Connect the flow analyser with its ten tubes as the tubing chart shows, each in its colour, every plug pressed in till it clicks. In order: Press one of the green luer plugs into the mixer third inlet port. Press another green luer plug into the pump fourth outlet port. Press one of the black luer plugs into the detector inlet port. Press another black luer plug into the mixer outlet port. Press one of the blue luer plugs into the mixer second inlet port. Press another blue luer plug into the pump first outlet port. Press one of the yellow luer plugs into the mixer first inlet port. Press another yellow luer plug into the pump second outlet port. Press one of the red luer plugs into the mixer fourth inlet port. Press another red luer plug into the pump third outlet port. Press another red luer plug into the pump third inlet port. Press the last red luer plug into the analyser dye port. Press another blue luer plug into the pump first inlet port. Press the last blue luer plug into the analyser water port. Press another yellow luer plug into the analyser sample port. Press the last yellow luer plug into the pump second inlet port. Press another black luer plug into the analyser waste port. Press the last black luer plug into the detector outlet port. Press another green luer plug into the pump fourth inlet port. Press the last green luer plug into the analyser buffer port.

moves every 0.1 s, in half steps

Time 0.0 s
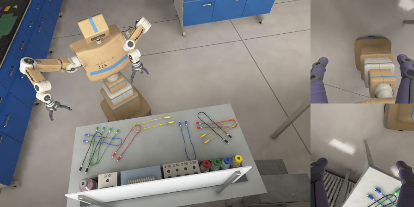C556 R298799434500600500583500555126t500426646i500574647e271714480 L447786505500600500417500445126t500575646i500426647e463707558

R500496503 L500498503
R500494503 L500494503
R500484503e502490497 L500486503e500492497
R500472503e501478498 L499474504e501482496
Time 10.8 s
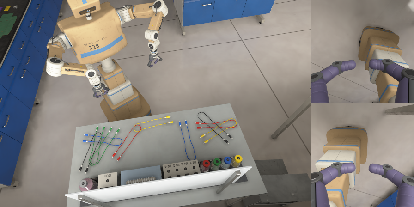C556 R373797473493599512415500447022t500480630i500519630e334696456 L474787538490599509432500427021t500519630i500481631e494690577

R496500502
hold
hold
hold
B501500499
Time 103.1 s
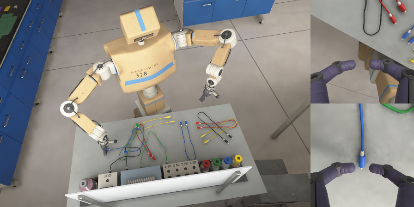C556 R388824373486599500504500400023t500480630i500519631e363719395 L567787448491599510424500435021t500519630i500481631e591689484

R503524502
R502522501
R500520503
R500512503
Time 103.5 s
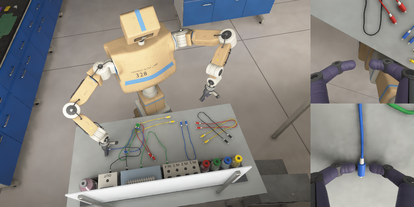C556 R388830373486599500504500400023t500480630i500519631e365722394 L567787448491599510424500435021t500519630i500481631e591689484

hold
hold
Rt500505500i500495500
L500498503
hold
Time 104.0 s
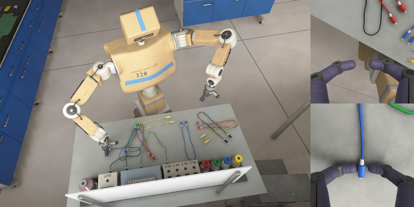C556 R388830373486599500504500400016t500484630i500516630e365722394 L567787448491599510424500435021t500519630i500481631e591689484

Rt500503500i500495500
Ri500495500
Rt500503500
Rt500502498i500495497
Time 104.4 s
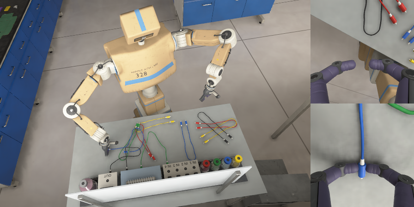C556 R388830373486599499504500400010t500486630i500513631e365722394 L567787448491599510424500435021t500519630i500481631e591689484

Rt500510493i500483489
Rt500516487i500474479
Rt500518487i500473478
Rt500519488i500472479
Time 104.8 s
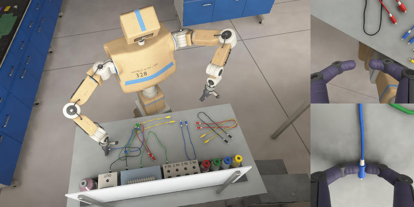C556 R388830373486599500504500400006t500488628i500511629e365723394 L567787448491599510424500435021t500519630i500481631e591689484

Rt500518489
hold
Ri500472478
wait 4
R499496502
hold
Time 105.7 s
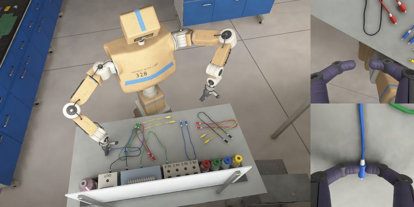C556 R388830373486599500504500400006t500488628i500511629e365722394 L567787448491599510424500435021t500519630i500481631e591689484

hold
hold
R500470503
R500442503501502498500
R500424503516516487500
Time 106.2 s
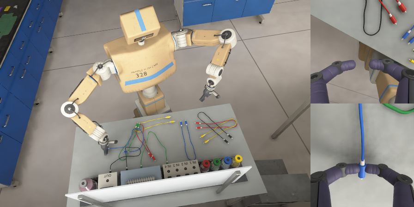C556 R388824373487599500503500400006t500488628i500511629e362720395 L567787448491599510424500435021t500519630i500481631e591689484

R502418504530532472500e476460511
R508418503537540463500
R515424504539540457500
R525426504539538452500
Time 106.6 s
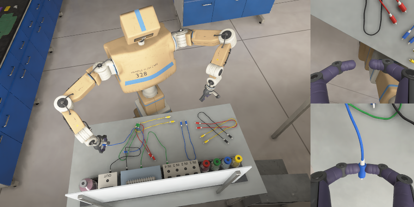C556 R390808374514596524481526405006t500488628i500511629e357713398 L567787448491599510424500435021t500519630i500481631e591690484

R533426503538538449500
R539428503540536447500e521498483
R540430504538532446500e527498478
R534430509536528445500e527502478
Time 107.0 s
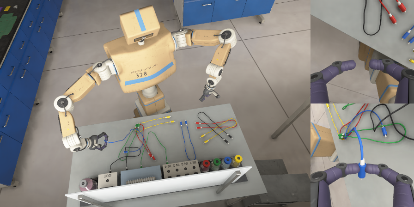C556 R399792375556573539475560424006t500488628i500511629e358712397 L567787448491599510424500435021t500519630i500481631e591689484

R530430517538526443500e523508480
R536418516535520441500e521508486
R543404517529512438500e509506495
R555394518514498444500e494492501
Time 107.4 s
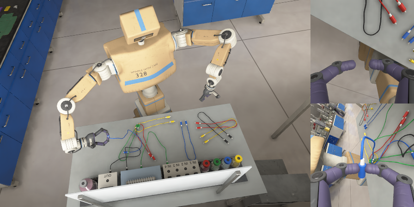C556 R407774378584532543496583444006t500488628i500511629e361713395 L567787448491599510424500435021t500519630i500481631e591689484

R562388519499484450500e496480502
R563386517484476459500
R563386517475472467500
R560380517467470471500
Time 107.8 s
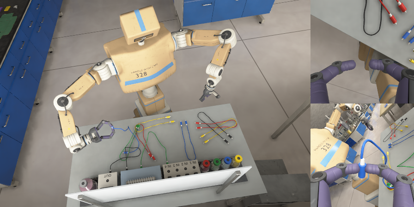C556 R421750381583511555530574440006t500488628i500511629e360706396 L567787448491599510424500435021t500519630i500481631e591690484

R552382518464472471500
R539396518466478475500
R529408515468482479500
R524414514469484481500
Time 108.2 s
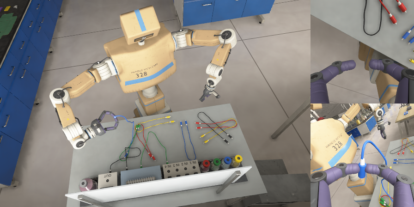C556 R429727385574513566553549431006t500488628i500511629e361695396 L567787448491599510424500435021t500519630i500481631e591690484

R524412514467486481500
R530398514457486476500
R536386513448488472500t500517489i500471477
R541380512439490467500
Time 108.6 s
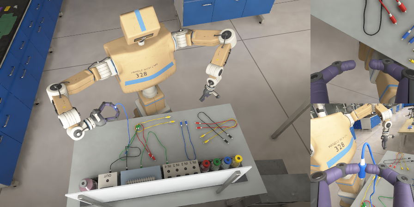C556 R436706387570522568566516426006t500488628i500511629e362687398 L567787448491599510424500435021t500519630i500481631e591690484

R542382511435494466500
R545386511435498466500
R547382509436500464500
R547384509442504467500
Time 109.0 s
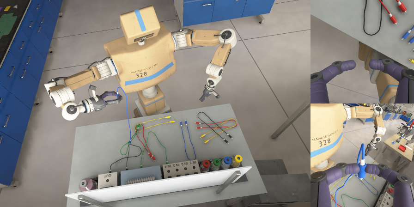C556 R445682388575535556566464434006t500488628i500511629e364679400 L567787448491599510424500435021t500519630i500481631e591690484

R547388509449506467500
R539408508464506474500
R529430505477504481500
R516462502
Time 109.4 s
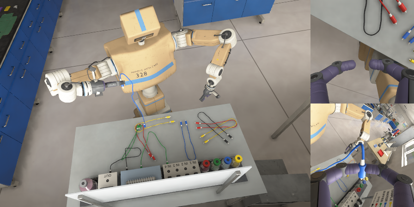C556 R454662389583535543554435447006t500488628i500511629e367673401 L567787448491599510424500435021t500519630i500481631e591690484

R506486502497502495500
hold
hold
hold
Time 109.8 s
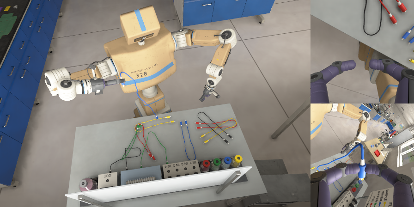C556 R455661389584533542552433448006t500488628i500511629e367674401 L567787448491599510424500435021t500519630i500481631e591690484

R499498504
hold
hold
hold
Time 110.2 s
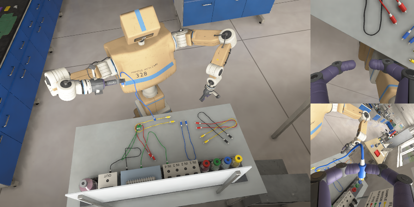C556 R455661389585533542552433448006t500488628i500511629e367674401 L567787448491599510424500435021t500519630i500481631e591690484

hold
hold
hold
hold
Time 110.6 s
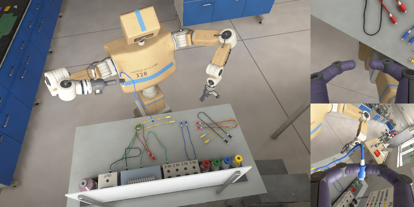C556 R455661389585533542552433448006t500488628i500511629e367674401 L567787448491599510424500435021t500519630i500481631e591690484

hold
hold
hold
hold
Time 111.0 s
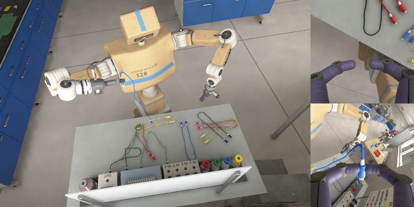C556 R455661389584533542552433448006t500488628i500511629e367674401 L567787448491599510424500435021t500519630i500481631e591690484

hold
hold
hold
hold
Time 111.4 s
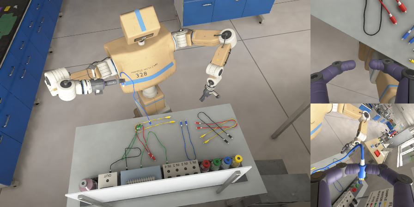C556 R455661389584533542552433448006t500488628i500511629e367674401 L567787448491599510424500435021t500519630i500481631e591690484

hold
hold
hold
hold
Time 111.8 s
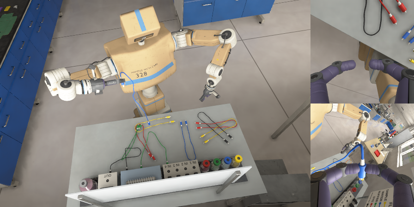C556 R455661389584533542552433448006t500488628i500511629e367674401 L567787448491599510424500435021t500519630i500481631e591690484

hold
hold
hold
hold
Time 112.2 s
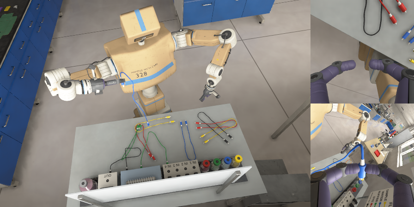C556 R455661389584533542552433448006t500488628i500511629e367674401 L567787448491599510424500435021t500519630i500481631e591690484

hold
hold
hold
hold
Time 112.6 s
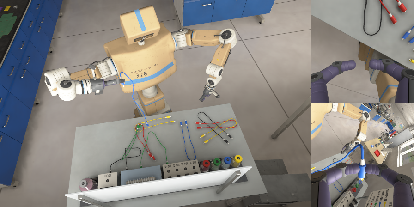C556 R455661389584533542552433448006t500488628i500511629e367674401 L567787448491599510424500435021t500519630i500481631e591690484

Rt500517490i500471476
hold
hold
hold
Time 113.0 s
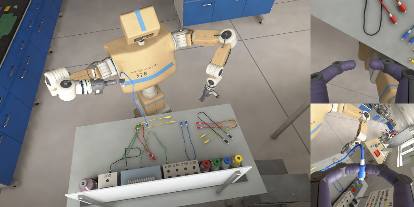C556 R455661389584533542552433448006t500488629i500511629e367674401 L567787448491599510424500435021t500519630i500481631e591690484

hold
hold
hold
hold
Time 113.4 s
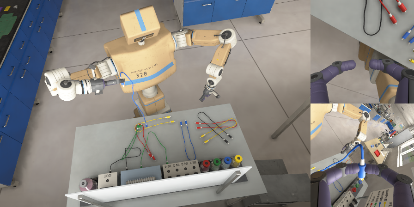C556 R455661389584533542552433448006t500488629i500511629e367674401 L567787448491599510424500435021t500519630i500481631e591690484

hold
hold
hold
hold
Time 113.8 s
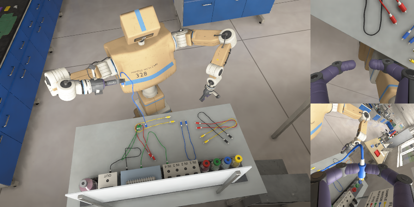C556 R455661389584533542552433448006t500488629i500511629e367674401 L567787448491599510424500435021t500519630i500481631e591690484

hold
hold
hold
hold
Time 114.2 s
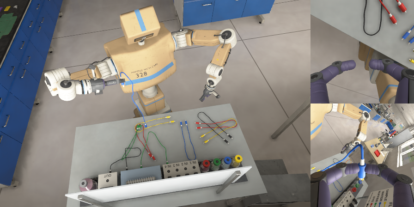C556 R455661389584533542552433448006t500488629i500511629e367674401 L567787448491599510424500435021t500519630i500481631e591690484

hold
hold
hold
hold
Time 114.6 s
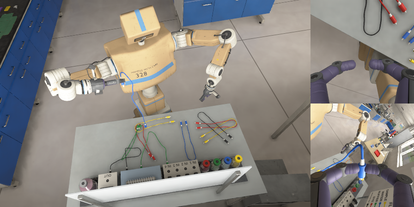C556 R455661389584533542552433448006t500488629i500510629e367674401 L567787448491599510424500435021t500519630i500481631e591690484

hold
hold
hold
hold
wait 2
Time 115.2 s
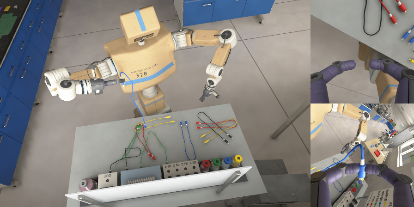C556 R455661389584533542552433448006t500488629i500510629e367674401 L567787448491599510424500435021t500519630i500481631e591690484

hold
hold
hold
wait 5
B502501503
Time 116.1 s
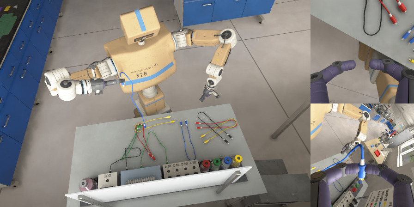C556 R455661389584533542552433448006t500488629i500510629e367674401 L567787448491599510424500435021t500519630i500481631e591690484

B510504515
B519509531
B526513542
B528514546
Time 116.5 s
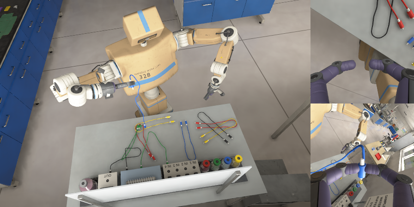C556 R469661384581533549556433452006t500488629i500510629e382673388 L576787452490599509429500429021t500519630i500481631e598690490

B525512541
R491496511500500500500 B517508527
B508503512
R487496507
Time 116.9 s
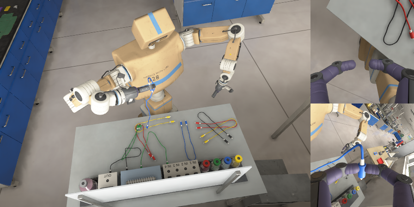C556 R486661380576534555561433457006t500488629i500510629e396674377 L587787456489599508436499424021t500519630i500481631e604689497

hold
hold
hold
hold
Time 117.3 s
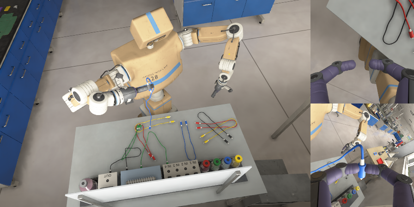C556 R485661379576533555561433457006t500488629i500510629e397673377 L586787456489599509436500424021t500519630i500481631e604690496

hold
hold
hold
hold
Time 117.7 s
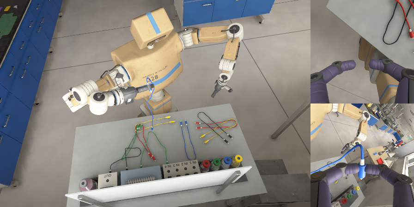C556 R485661379576533555561433457006t500488629i500510629e397674377 L586787456489599509435500424021t500519630i500481631e604690496

hold
hold
hold
hold
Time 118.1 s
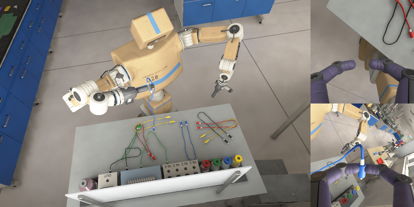C556 R485661379576533555561433457006t500488629i500510629e397673377 L586787456489599509435500424021t500519630i500481631e604690496

hold
hold
hold
hold
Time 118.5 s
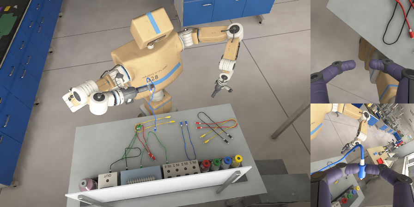C556 R485661379576533555561433457006t500488629i500510629e397674377 L586787456489599509435500424021t500519630i500481631e604690496

hold
hold
R524506509495500503500
R553518514489500507500
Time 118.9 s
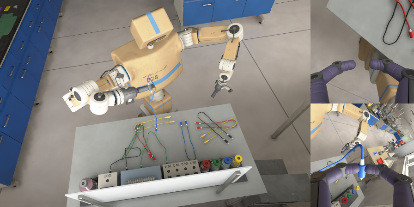C556 R487661380576535555561433458006t500488629i500510629e398673377 L586787456490599509436500424021t500519630i500481631e604690496

R583530521483498509500
R596544528477496513500
R572570535479494519500
R536594541482492526500
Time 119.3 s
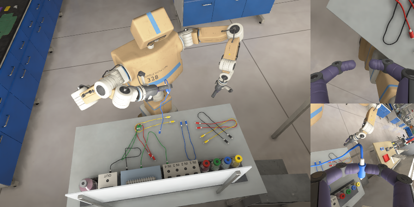C556 R504673385569550551570435470006t500488629i500510629e410668376 L586787456489599509435500424021t500519630i500481631e604690496

R493604541485490529500
R461606536488490531500e493502499
R447606532489488532500e489500501
R444606532487486533500
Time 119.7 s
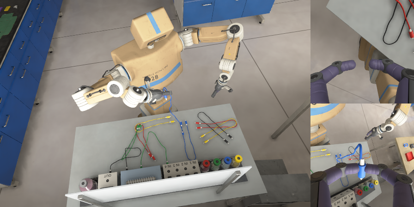C556 R499697392552569550585450482006t500488629i500510629e409670375 L586787456489599508436500424021t500519630i500481631e604689496

R446602529486484530500
R452594525486484527500
R460582522488486524500
R468572515488488521500
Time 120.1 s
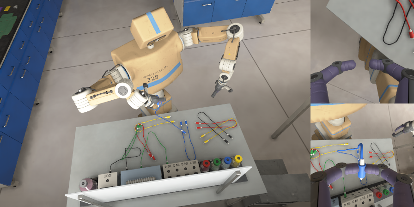C556 R488718397531582547594467496006t500488629i500510629e409671374 L586787456489599509436500424021t500519630i500481631e604689496

R466582511485486522500e522498497
R459600506483486525500e527500496
R457608496482488526500
R457610483482490526500
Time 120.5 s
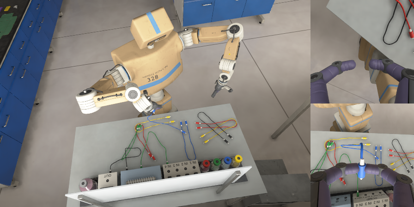C556 R479740397512591539598484508006t500488629i500510629e414673372 L586787456489599509435500424021t500519630i500481631e604689496

R460610470480494522500
R464610461478498518500
R468608454476498517500e541528484
R472604449475498516500
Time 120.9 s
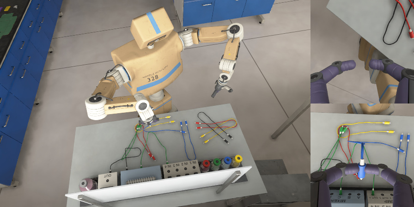C556 R471765389496597526599501513006t500488629i500510629e422679368 L586787456489599509435500424021t500519630i500481631e604689496

R474606443471498518500t500518488i500472476
R475604442468498518500
R476598440466496517500
R475592439463494517500e568548498
